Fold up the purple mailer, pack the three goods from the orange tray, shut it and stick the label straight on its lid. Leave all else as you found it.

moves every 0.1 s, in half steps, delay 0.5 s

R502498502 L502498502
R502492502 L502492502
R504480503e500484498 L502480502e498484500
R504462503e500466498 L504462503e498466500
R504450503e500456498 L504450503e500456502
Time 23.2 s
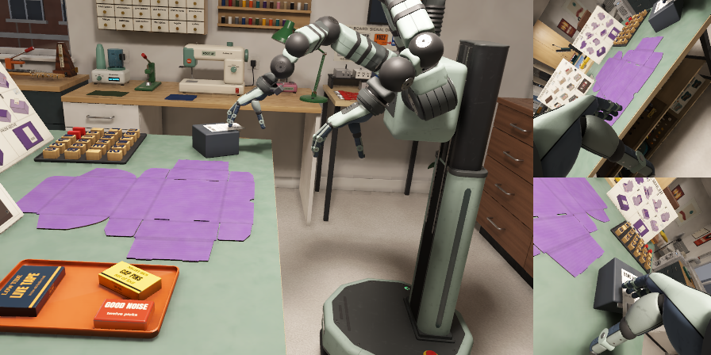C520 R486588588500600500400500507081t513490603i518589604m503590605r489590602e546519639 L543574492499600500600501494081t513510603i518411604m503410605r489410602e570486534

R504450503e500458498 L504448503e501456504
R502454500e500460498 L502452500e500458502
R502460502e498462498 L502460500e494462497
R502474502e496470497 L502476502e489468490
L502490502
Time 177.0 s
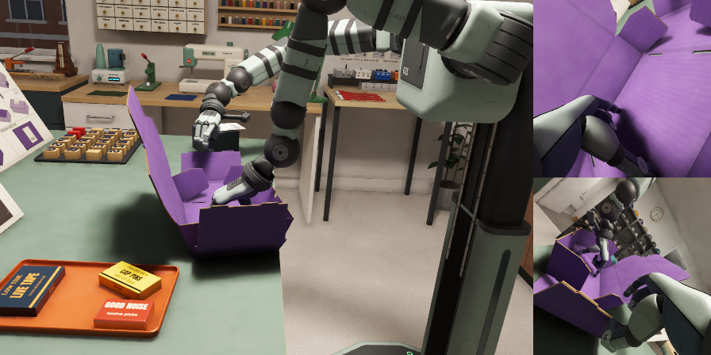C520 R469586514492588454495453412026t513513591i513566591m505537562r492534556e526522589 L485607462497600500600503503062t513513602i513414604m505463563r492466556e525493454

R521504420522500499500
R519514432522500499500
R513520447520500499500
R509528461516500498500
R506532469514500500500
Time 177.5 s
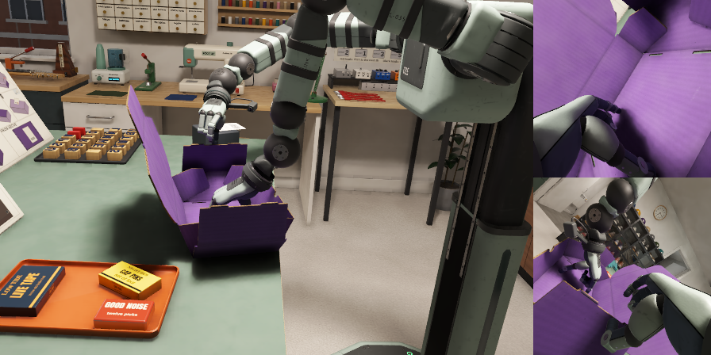C520 R474578495493591460495459409026t513513590i513566591m505537562r492534556e522516582 L485607462497600500600503503062t513513602i513414604m505463563r492466556e525493454

R506536473514500500500 Lt503492502
R505536476512500500500
R504536482512500500500
R501536492510500499500t500499501
R500532498508500499500t500498501
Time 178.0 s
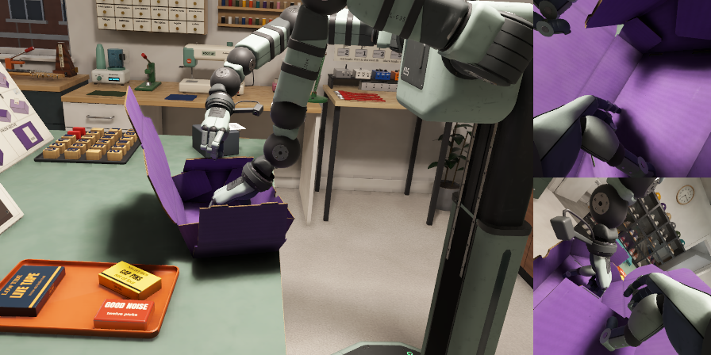C520 R477584482494597476495476403025t515514590i513566591m505537562r492534556e517513568 L485607462497600500600503503062t513513602i513414605m505463563r492466556e525493454

R500524500
hold
Rt500497501
Lt503493501i501512502
R500518502500500500500
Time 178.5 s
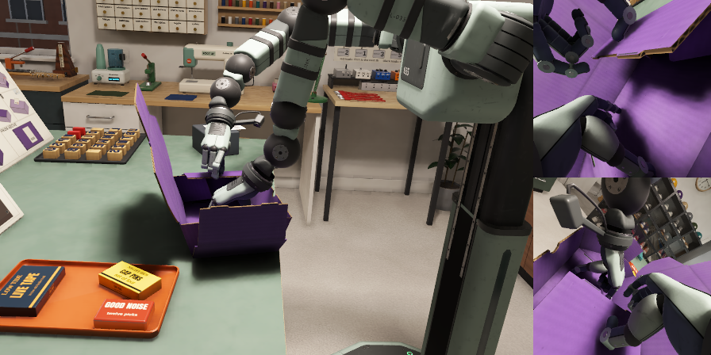C520 R478590479494599485495485401024t515515590i513566591m505537562r492534556e516514560 L485607462497600500600503503061t513512602i513414605m505463563r492466556e524493454

hold
Rt500497502 Lt504494501
Rt500496502
hold
Rt499496502
Li502512503
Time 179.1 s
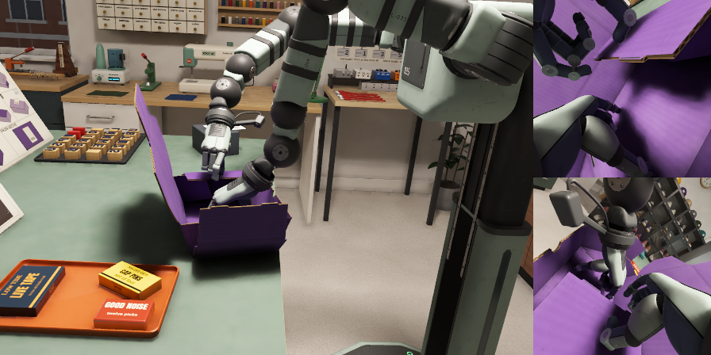C520 R478590479494599487495487401024t515514590i513566591m505537562r492534556e516513559 L485607462497600500600503503061t513512602i513413604m505463563r492466556e524493454

hold
Rt499496502
R498520502
Rt499495502
Lt504493502
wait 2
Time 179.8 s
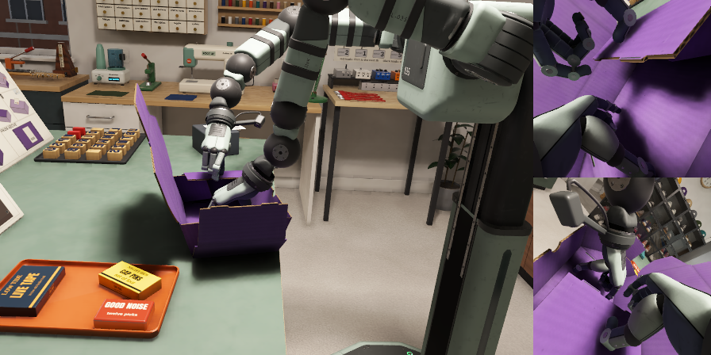C520 R478590479494599487495487401025t515514590i513566591m505537562r492534556e516513559 L485607462497600500600503503061t513512602i513413604m505463563r492466556e525493454

R499520504
hold
Rt499496501
hold
Lt503493501
Lt503494501
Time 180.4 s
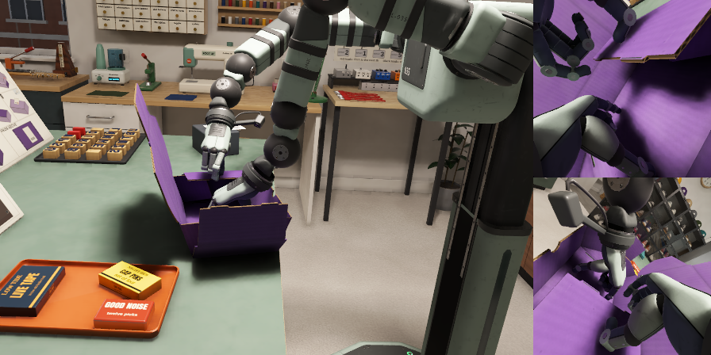C520 R478590478494599487495487401026t514513591i513566591m505537562r492534556e516513559 L485607462497600500600503503061t513512602i513413604m505463563r492466556e524493454

hold
hold
hold
hold
Li501512503
Rt500496501
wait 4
R493494525488500498500
R488468547478500499500
R482450562472500500500t500497500
R483450566474500500500e519506583
R480460570478500501500t500500499
R478472574484500502500t501501499
R478482576490502501500t500503500
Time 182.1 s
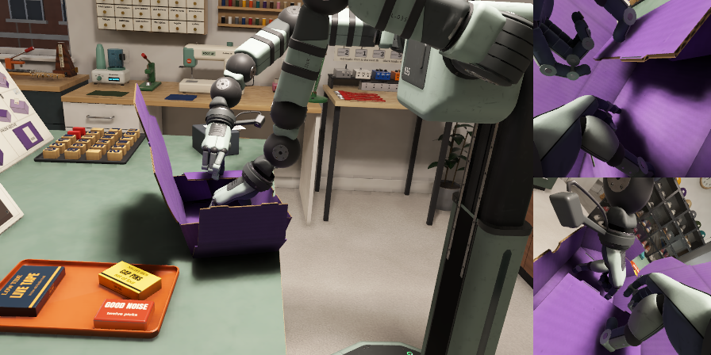C520 R478589481494598483495483402027t514511591i513566591m505537562r492534556e517513566 L485607462497600501600503503061t513512602i513414605m505463563r492466556e525493454

R477492578494504499500t499503500
R475496577498506500500
R475496577500508500500
R474490575504514499500
R475484567506520499500
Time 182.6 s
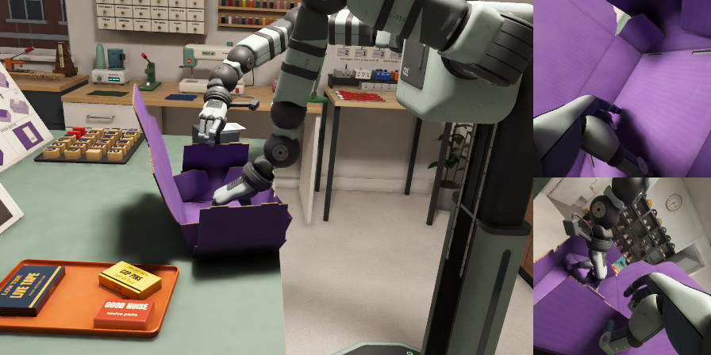C520 R473578499493593465495465407028t515510591i513566591m505537562r492534556e522513584 L485607462497600500600503503061t513512602i513414605m505463563r492466556e525493454

R484488540
R494498513502506500500
hold
hold
hold
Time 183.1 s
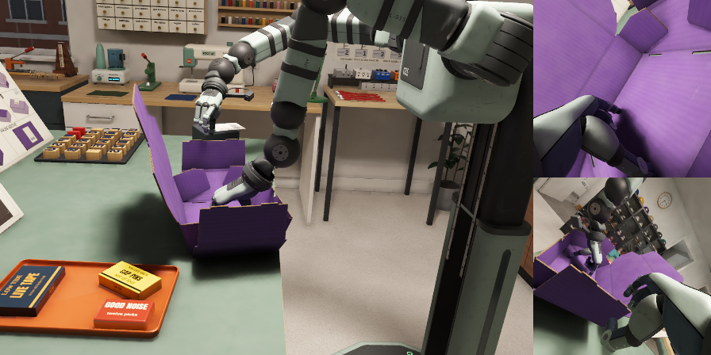C520 R466576519490593466486464408026t514513591i513566591m505537562r492534556e528510593 L485607462497600500600503503061t513512602i513414605m505463563r492466556e525493454

Lt504493501i502511502
hold
hold
hold
Li502512503
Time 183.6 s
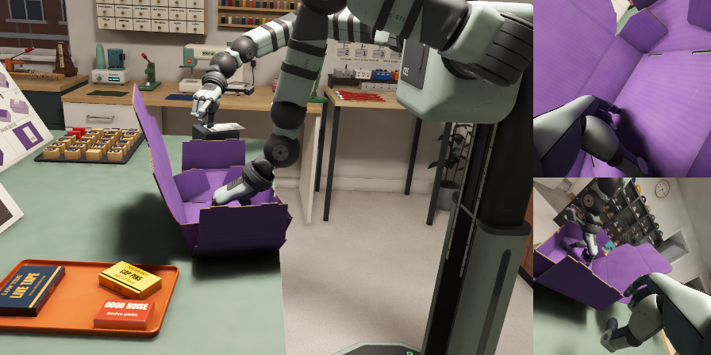C520 R465575523488594467482466408026t514513591i513566591m505537562r492534556e529510595 L485607462497600500600503503061t513512602i512414605m505463563r492466556e525493454

hold
Lt504493502
hold
hold
hold
Lt504491502
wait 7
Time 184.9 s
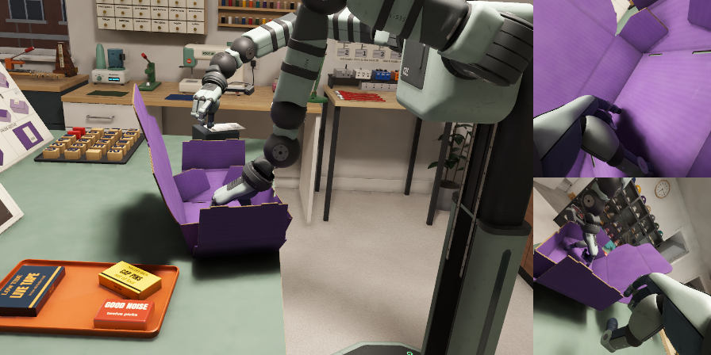C520 R465575523488594467482466408026t514513591i513566591m505537562r492534556e529510594 L485607462497600500600503503061t513512602i513414605m505463563r492466556e525493454

hold
hold
hold
hold
Lt503492502
Lt504492502
hold
hold
hold
hold
Lt504493501
hold
hold
hold
Li502512502
hold
hold
hold
Lt503492502
hold
hold
hold
Lt504491502
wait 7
Ri500500501
Rt500499503i500503505m500500504r500500501
Rt502493510i501511512m499503519r500498512
Rt502484513i502519513m498522537r499508534
Rt498479509i503517508m498542537r498541545
Rt499484504i504509502m499550524r498556534
Rt498492500i503504499m500530508r499549514
Rt499496499m500517500
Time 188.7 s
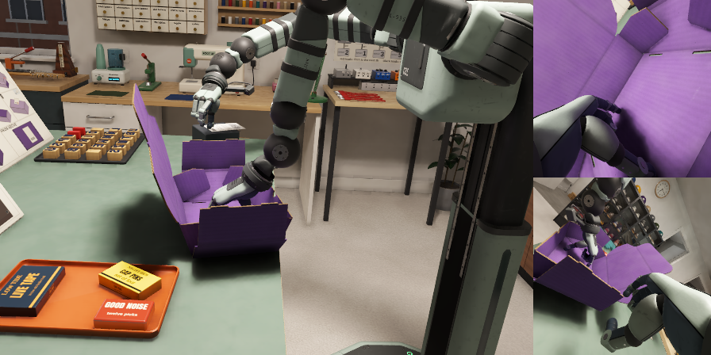C520 R465575523488594467482466408029t514511594i513570597m505536568r492533558e529510594 L485607462497600500600503503062t513513602i513414604m505463563r492466556e525493454

Rm500507500r500509499
Rm500505500
hold
hold
hold
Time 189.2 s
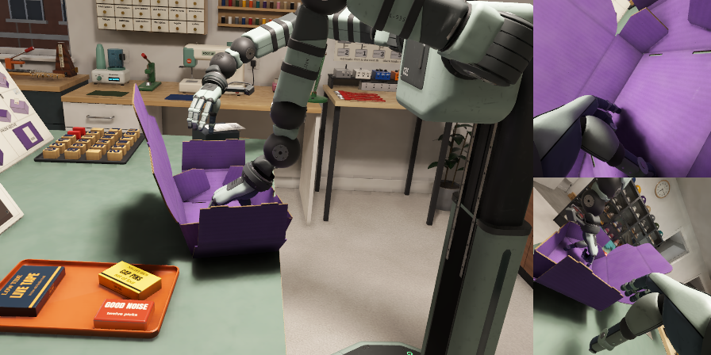C520 R465575523488594467482466408081t513491604i517586605m503584605r490587603e529510594 L485607462497600500600503503062t513513602i513414604m505463563r492466556e525493454

R504502501500504498500
R522508513499524494500e527510538
R541512528495548491500
R553516537495560489500
R553516537493562489500
R553518529493562489500
R550522517496562487500
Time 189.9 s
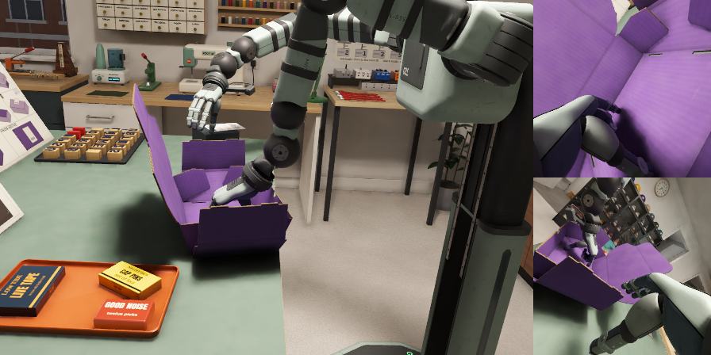C520 R467576524488594468475466409081t512489603i518588605m503589605r489590602e531511598 L485607462497600500600503503062t513513602i513414604m505463563r492466556e525493454

R545524494496562487500 Lt504491502
R538528473497562490500e482522485
R537532450497564490500e450530455
R532532444499560492500
R519518460501536496500
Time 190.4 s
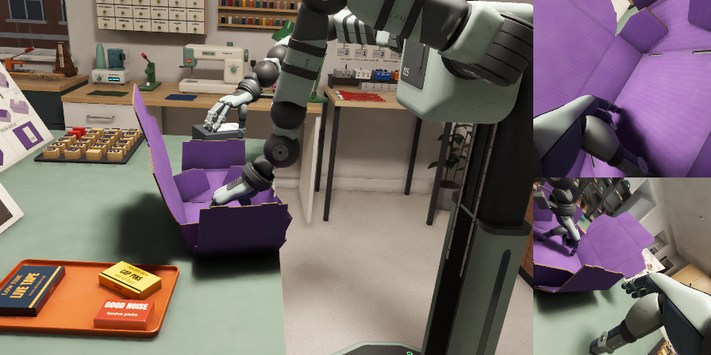C520 R481580532480594472428467439081t512489603i518588605m503589605r489590602e546514613 L485607462497600500600503503061t513512602i513414604m505463563r492466556e525493454

R504506482500514500500
hold
hold
hold
hold
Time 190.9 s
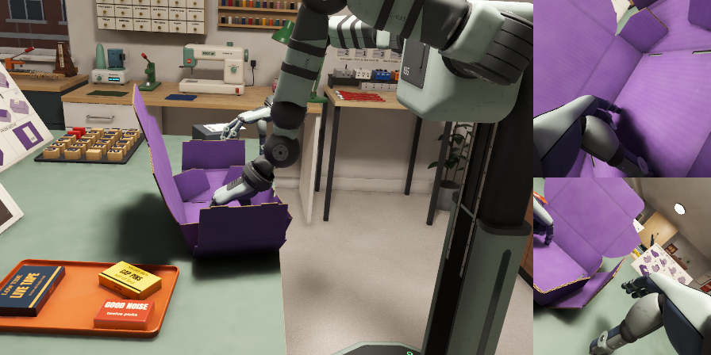C520 R490587523476595481406472482081t512489603i518588605m503589605r489590602e535520603 L485607462497600500600503503061t513513602i513414604m505463563r492466556e524493454

hold
R498498498
hold
hold
hold
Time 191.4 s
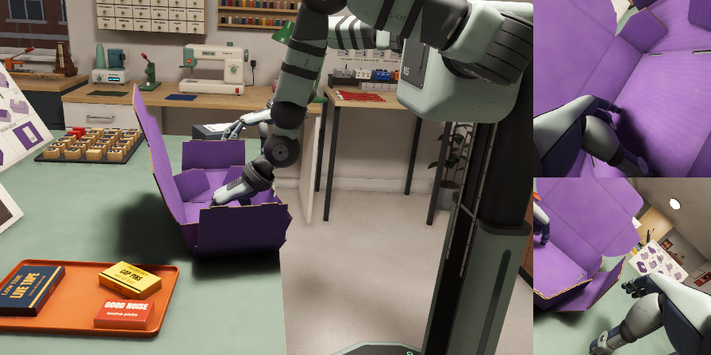C520 R490587523475595481405472484081t512489603i518588605m503589605r489590602e535520602 L485607462497600500600503503061t513512602i513414604m505463563r492466556e524493454

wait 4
R505506478
R512508459
R513504449
R513496449
R513494449502500500500e467520445
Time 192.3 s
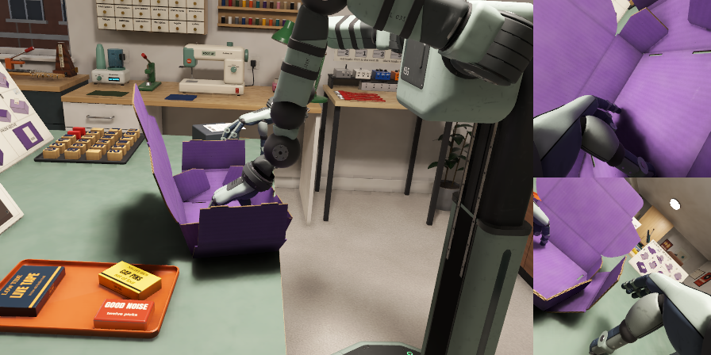C520 R490587523475595481405472484081t512489603i518588605m503589605r489590602e535520602 L485607462497600500600503503061t513512602i513414604m505463563r492466556e524493454

R513496449504500503500e470532437
R513502449505500505500e473542430
R513506449507500505500i501502500e480558425
R513514449509502507500
R510518453511502510500e502594422
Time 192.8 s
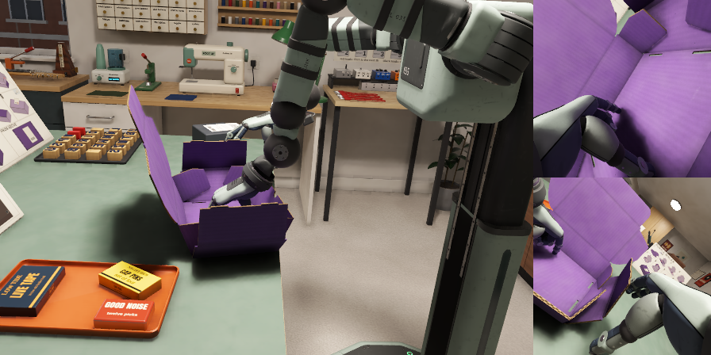C520 R493587511475595481405472484081t512489603i517588605m503589605r489590602e527523591 L485607462497600500600503503061t513512602i513414604m505463563r492466556e525493454

R503522464511500510500e507564444
R493522475511500508500e501522464
R486518482e486478472 Li501512503
R482514487506500501500e473448476
R477512491i501498501e474438482
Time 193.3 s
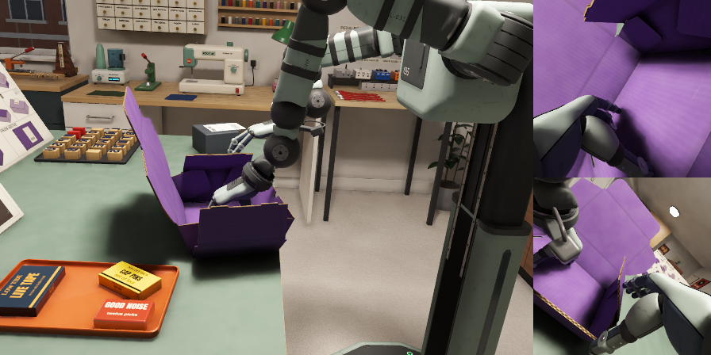C520 R496588498469594487407467482081t512489603i518590604m503589605r489590602e523540571 L485607462497600500600503503061t513512602i513414604m505463563r492466556e525493454

R475508493e478440485
R475508493t501502501i501497501e480444481
R473508492
R480508495t501507502i501497501
Rt501509503i502497501
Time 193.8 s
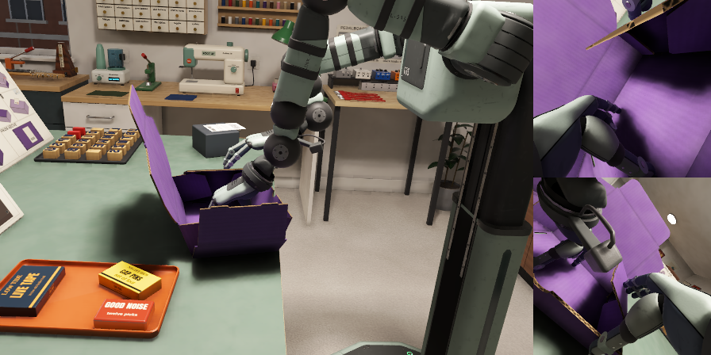C520 R493592494465593493409464480081t512488602i517591603m503589605r489590602e520535564 L485607462497600500600503503061t513512602i513414605m505463563r492466556e524493454

Rt501508503
Rt501508503
Ri503496501
R496508497t500509502i503495501
Rt500508502i503494502
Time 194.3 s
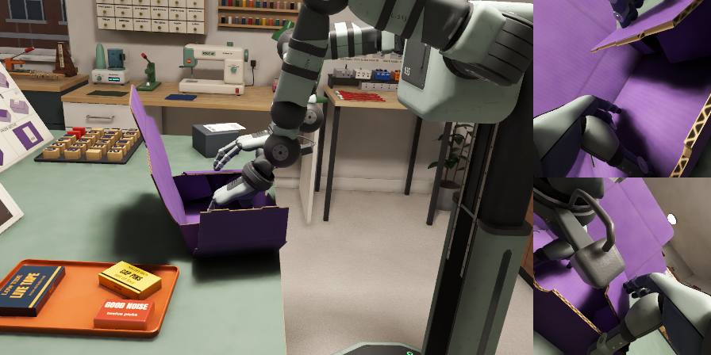C520 R489592493465593493409464480081t513486602i517590604m503590605r489590602e517526561 L485607462497600500600503503061t513512602i513414605m505463563r492466556e525493454

Ri503492503 Lt504492502
Ri503491503
Rt499508502i503489503
Ri503488503
Rt499509502i503488503
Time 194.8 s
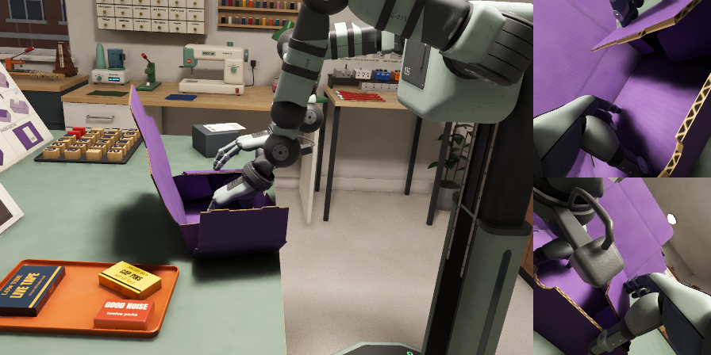C520 R488592493464593493409464481081t514489603i517590603m503590605r489590602e517526561 L485607462497600500600503503061t513512602i513414605m505463563r492466556e525493454

Rt499510502i503487503 Lt504493501
Ri503486503
Rt499511503
Rt499510502
Rt499509502
Rt499508501i503487503
Rt499507501
Rt498506501
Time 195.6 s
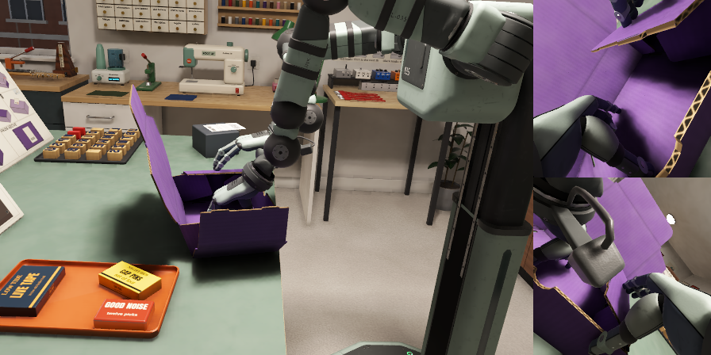C520 R488592493464593493409463481081t513489603i517588604m503590605r489590602e517526561 L485607462497600500600503503061t513512602i513413605m505463563r492466556e525493454

Rt498504500
hold
hold
Rt498505501i504487503
Rt498506501
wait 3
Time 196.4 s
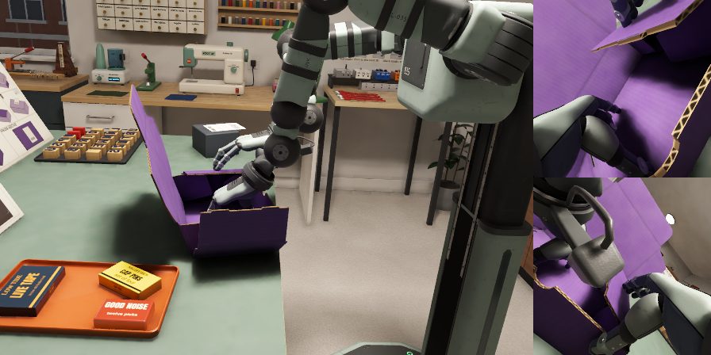C520 R488592493463593492409463481081t513489602i518587604m503590605r489590602e517527561 L485607462497600500600503503061t513512602i513413605m505463563r492466556e525493454

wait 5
Rt497506501
hold
hold
hold
hold
Lt504493502
hold
hold
R499510496 L508510501
R499512496 L506488499
R501512496 L499444490
L493396479t499501500i501503500
L500372472500512502500t497504500i499490498
R508508499503498496500i501486503 L510372469500526502500t497505500i499487497
L517378460501538506500i499489497
Rt499504501i500486503 L523386449505544511500i499494498
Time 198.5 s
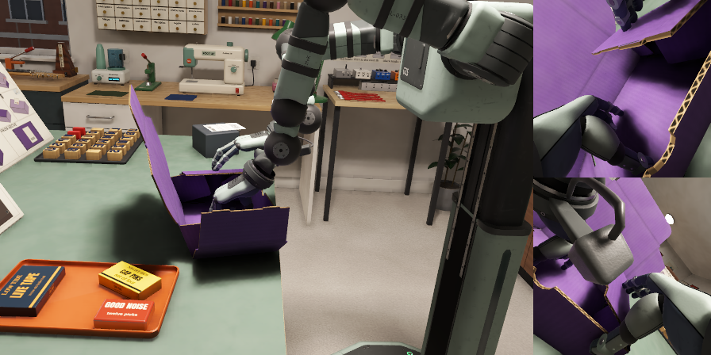C520 R487593493463593492409463482081t512490602i519589604m503590605r489590602e517526561 L485602462498600500600502503049t516506604i514424607m505463563r492466556e526488453

L525410423504548513500t499501500
Ri500486503 L524440396505550511500
Ri500486503 L519474377503548506500
L511496370503546504500
Rt500504501 L505506370502544502500
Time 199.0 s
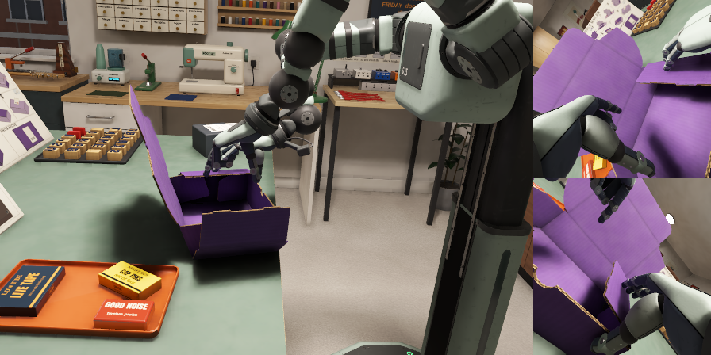C520 R487593493464593492409463481081t512491603i519589604m503590605r489590602e517526561 L487570452494600501598506479060t513510603i513412604m505463563r492466556e544462437

L495510372502542502500
Rt501504501 L465516388502534502500
L429522410502524502500
L406524435502514502500
Rt502503501i501486503 L395524456502508502500e457624474
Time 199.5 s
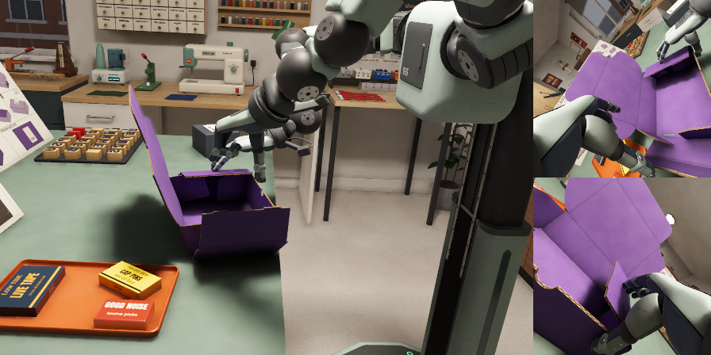C520 R487593493464593493409463481081t511491603i518589604m503590605r489590602e517526561 L491562422490599508579513441061t513511603i513411604m505463563r492466556e556465406

L393522482501504504500e452624494
L398520506501502504500e447618519
L430518557
L468512601
Rt502504501 L492500590
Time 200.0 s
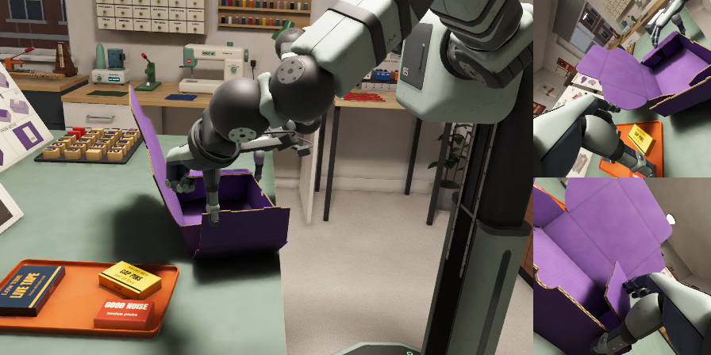C520 R487593493464593493409463481081t512491603i518589604m503590605r489590602e517526561 L472568400490599512565516426061t513511603i513411604m505463563r492466556e548492394

L502498543
hold
Ri500486503
hold
hold
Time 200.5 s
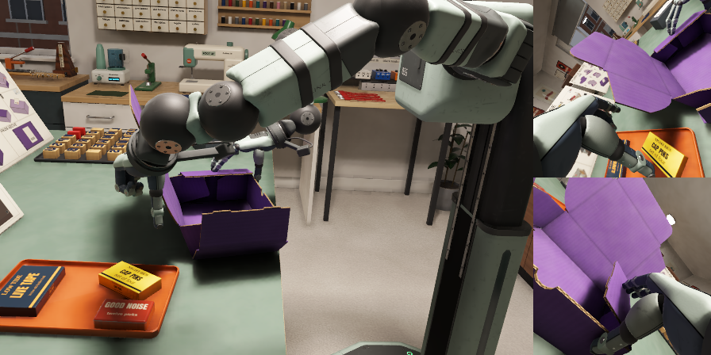C520 R487593493464593492409463481081t513491603i518588604m503590605r489590602e517526561 L457572414489599513564517425061t513511603i513411604m505463563r492466556e539501400

L501498504
Rt502503500 L501498506
L501498506
Rt502503501
Rt502503501 L501498504
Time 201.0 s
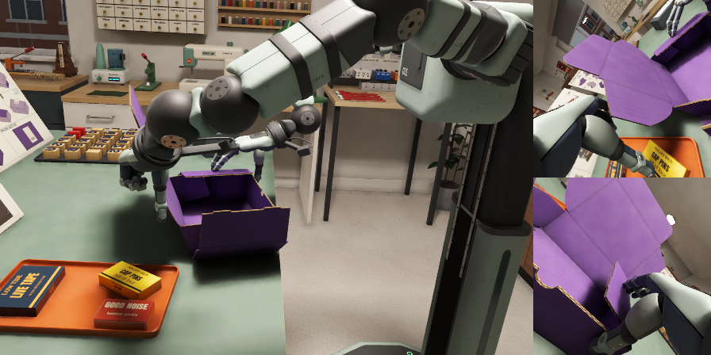C520 R487593493464593493409463481081t512491603i517588604m503590605r489590602e517526561 L457572415489598513564517425061t513511603i513411604m505463563r492466556e539500400

hold
hold
hold
hold
hold
hold
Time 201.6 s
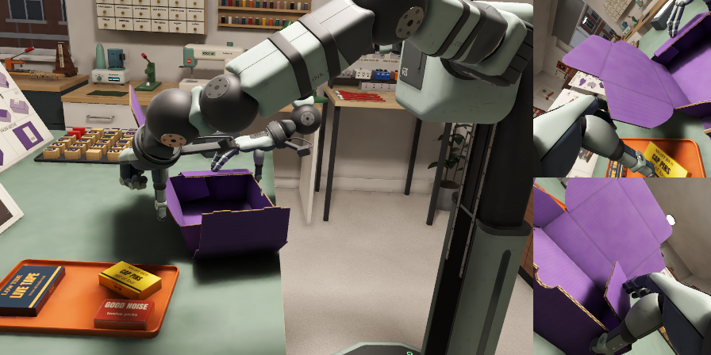C520 R487593493464593493409463481081t513491603i517588604m503590605r489590602e517526561 L457572415489598513564517425061t513511603i513411604m505463563r492466556e539500401

hold
hold
hold
hold
Rt503503501
hold
hold
Ri502486503
hold
hold
Rt501503501i501486503
hold
hold
Rt501503500
hold
hold
Rt501503501
Rt501503501
hold
hold
hold
hold
hold
Rt500504501
hold
Ri500486503
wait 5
Ri501486503
hold
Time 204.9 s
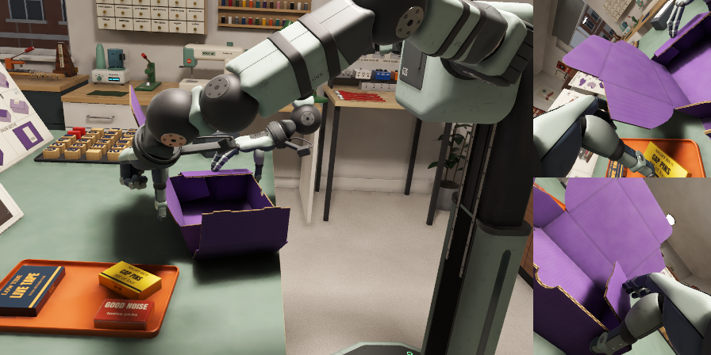C520 R487593493464593493409463481081t513491603i517588604m503590605r489590602e517526561 L457572415489598513564517425061t513511603i513411604m505463563r492466556e539500401

L522490503500498500500
L548480504500494500500
R508510501 L557474508
R508512501503498496500 L549480513
R506514499504498497500 L539486513500500500500
R504512501i501488503 L535488513
R504510503504500499500 L537488513
R505508507506500501500t501503501 L538490515
R505508507 L538492515i501501500
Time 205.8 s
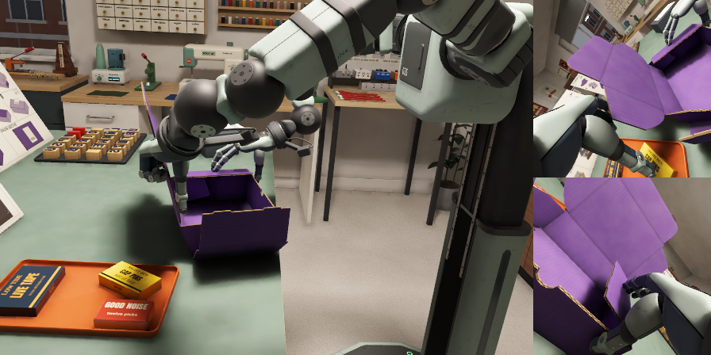C520 R488593493464593493409463480081t513492603i518587605m503590605r489590602e517526561 L467568417488598513566518427061t513511603i512411604m505463563r492466556e545488398

R503508506504500499500i499493501 L536494515
R501508510506500499500t501502500i499495501 L527494512
R500508512506500501500i498496500
R500510514506500501500i498497500
R498510512506500501500t499502500i498498500 L502500502
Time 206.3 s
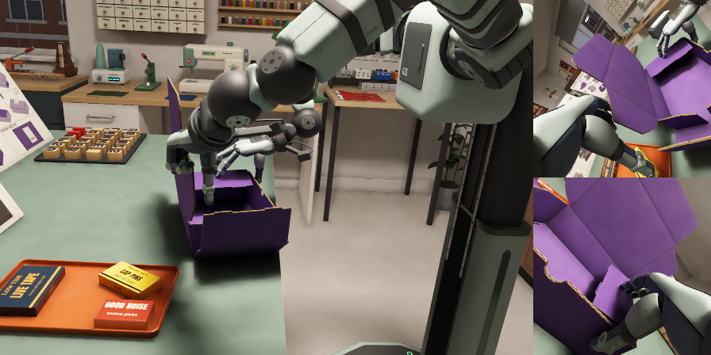C520 R488595493463593496409463479081t513492603i519581607m503590605r489590602e517528559 L476566419488598513566518427061t513511603i513411604m505463563r492466556e551480398

R498512512506500499500 Li500499500
R500512512504500499500m500498500
Rt498502500r500499500
Rm500496501
Rr500498500
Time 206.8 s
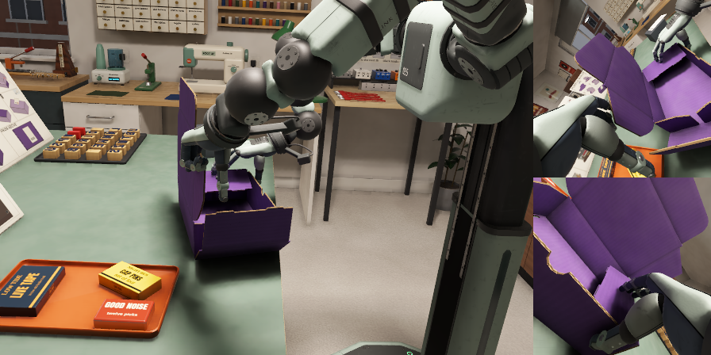C520 R487596495462592500410463477080t515493603i518580606m503591605r489591602e517529559 L479565420488598513566518427061t513511603i513412604m505463563r492466556e552478398

Ri500498500m500495501r500497500
Rr500497501
Rt498501501m499494502
Ri500496501
Rm499494502
Rm499493501r499497501
Ri500497501
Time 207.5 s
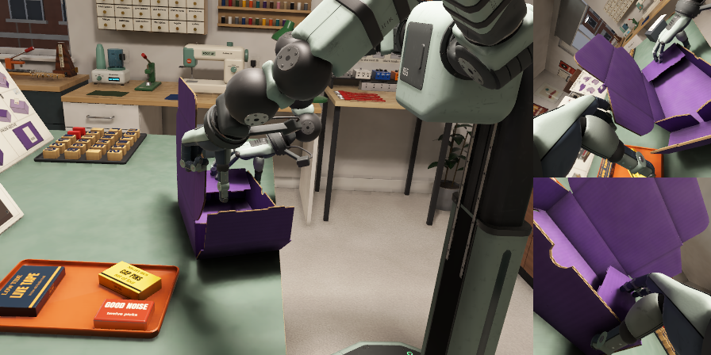C520 R487597495461592501410462476081t513493603i517581606m504592605r490591602e517528559 L480566420488598513566518427061t512511603i513411604m505463563r492466556e552478398

Rt500501500i500498500m499493501
Ri500499500m499493501
Rr500497501
Ri500499500m499492501
Rt500501500i500499500
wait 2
Rm499491501
Rt501501500
Rm499491502
Rm499491502
hold
Rm499490501
hold
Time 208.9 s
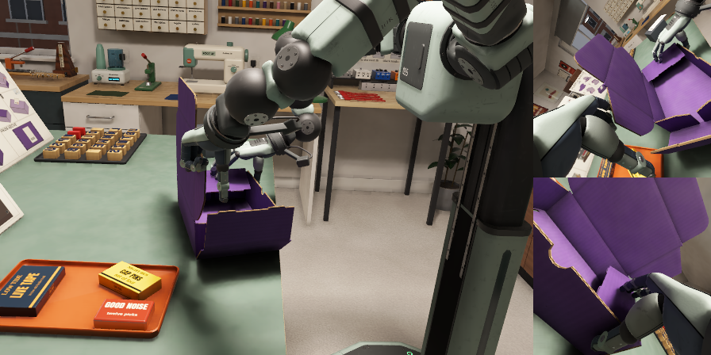C520 R487597495461592501411462476080t513493603i517580606m504591605r489590602e517528559 L480565420488598513566518427061t512511603i513411604m505463563r492466556e552478398

hold
Ri500498501m499490502
hold
Rm499489502
Ri500498500
Ri500499500
Ri500500499 Li499501500
hold
Ri500499500
Ri500500501r500498501
hold
Ri500499500m498488501
hold
Ri500500499
Rr500498500
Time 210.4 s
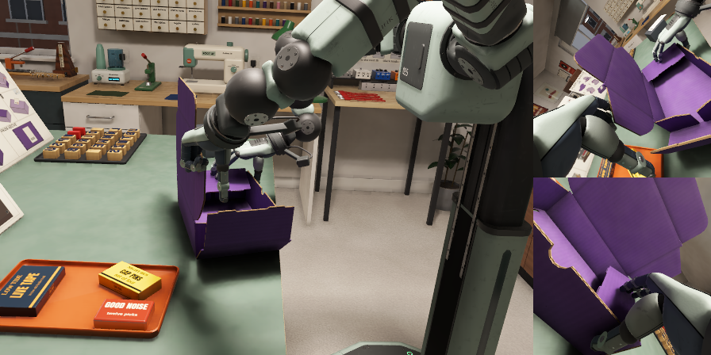C520 R487597495461592501411462476080t513493603i517580606m504590605r489590602e517528559 L480565420488598513566518427061t512511603i512412604m505463563r492466556e552478398

Ri500501500
hold
Ri500506499m499488501r500499500
R503512504i500507499
R504516503 L500498502
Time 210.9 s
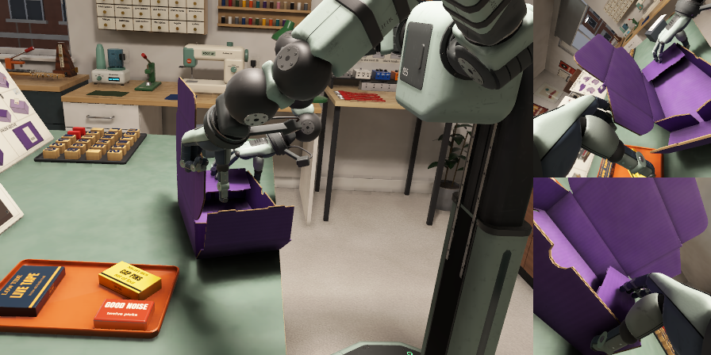C520 R487597495461592501411462476080t513493603i517581606m503590605r489590603e517528559 L480565420488598513566518427061t512511603i512412604m505463563r492466556e552478398

R506516503i500503499 L487502488500498500500
Rm500488502 L474506470500498502500
Ri500501500 L483510443499504506500
R503514504m500487503 L508512422499512508500
Rm500486503r500498501 L544516429500520512500
Rm501486503 L569518455502526514500
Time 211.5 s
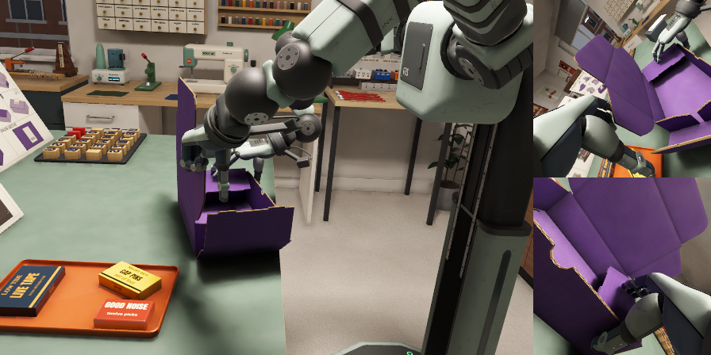C520 R487597495460592501411461476081t513493603i518588604m502591604r489590602e517528558 L479565419488598513566518427061t512511603i512412604m505463563r492466556e552479397

L586518489504528515500
Rt502501500 L593518515504528513500
Rr501498501 L595518527505528511500
Rm502485503 L591518526505526511500
L560512516505516507500
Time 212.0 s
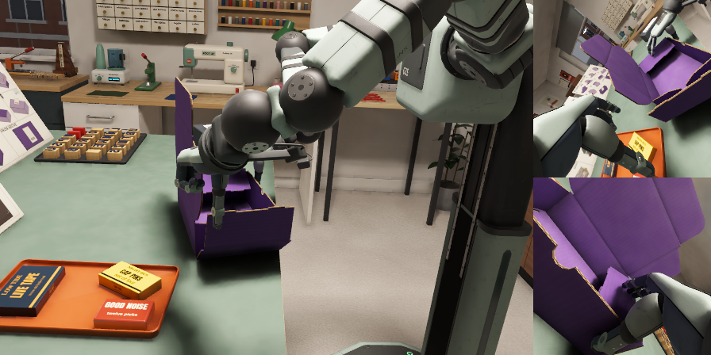C520 R487597495459591502411461476081t513493603i518589604m502591605r489590602e517528558 L484569404482597515555523419061t512511603i512412604m505463563r492466556e556487389

L523504507
R501514504501500492500 Le507502495
Rm502484502
R503516504
Rt500501500r499499500
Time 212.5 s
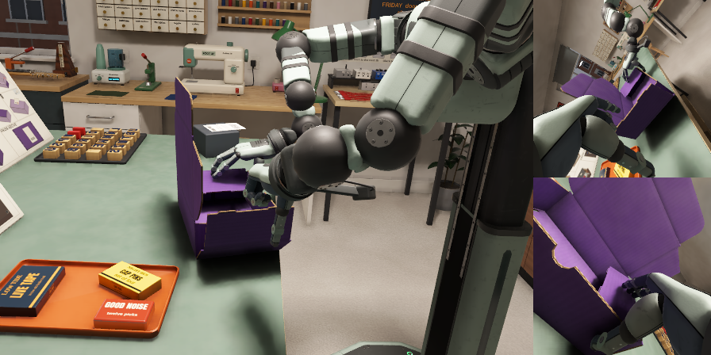C520 R487597495459591501411461477081t514493603i518589604m503591605r490590602e517528558 L506574408476594524533531411061t512511603i512412604m505463563r492466556e563486386

hold
hold
L498500500
hold
Rm502485501
Rt500501500
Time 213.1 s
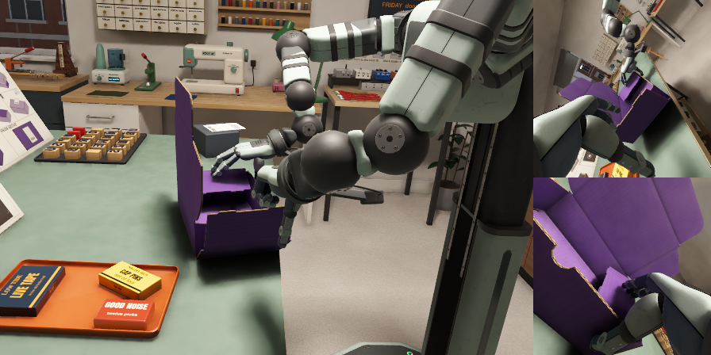C520 R487597495459591502411460477081t514492603i518589604m503590605r490590602e517528558 L506574408476594524533531411061t512511603i512412604m505463563r492466556e564486385

hold
Rm502484502
Rr500499500
Rt500502501 Li501499500
Li502499500m500500505r500500501
Li503500500m499495521r499500515
Rr499500500 Li504500501m498474538r498487536
Rt499502500 Lm498454536r497461545
Li503500500m499456522r498449532
Lm500472507r499458513
Li501500500m500485500r500475500
